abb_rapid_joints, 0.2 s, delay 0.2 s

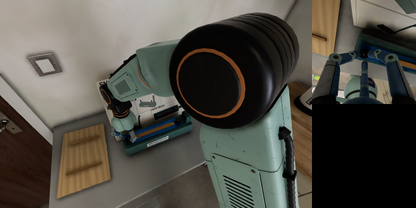R joints -26 18 106 -5 49 124, 411 202 101, 0 0 -100, -9 -100 0, 25, tips 0 -20 146, 16 10 145, -19 13 147. Torso joints 281. Base. Camera 50 186 635, 67 -21 -71, -30 -96 0
MoveAbsJ [-26.1,18.4,105.8,-4.7,49.2,124.0], vmax, fine, tool0;
g_MoveTo 25.3;
Set_thumb [0.0,-19.6,145.6];
Set_index [16.1,9.8,145.1];
Set_middle [-19.2,13.3,146.9];
Set_torso [281.5];
Set_base [0.0,0.0,0.0];

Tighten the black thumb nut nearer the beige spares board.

MoveAbsJ [-22.1,15.8,106.0,-4.3,52.3,97.7], vmax, fine, tool0;
g_MoveTo 31.2;
Set_thumb [0.0,-23.5,146.6];
Set_index [20.6,12.0,146.9];
Set_middle [-20.6,12.7,146.9];
Set_base [0.0,-0.1,0.0];
